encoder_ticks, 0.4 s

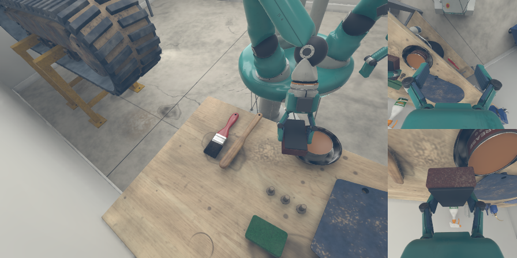R joints -6 11 115 -60 37 65, 531 -275 122, 52 -20 -83, 36 93 -1, 61. L joints -40 32 73 -15 89 42, 438 -18 219, 0 0 -100, 0 100 0, 96. Torso joints 511. Camera 803 -515 631, -60 -7 -80, 13 97 -19
1983,2172,3355,1361,2472,2789,61,1597,2408,2878,1874,3056,2524,96,511

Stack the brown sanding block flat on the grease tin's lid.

1908,2193,3384,1376,2415,2730,48,1597,2408,2879,1874,3056,2524,96,511
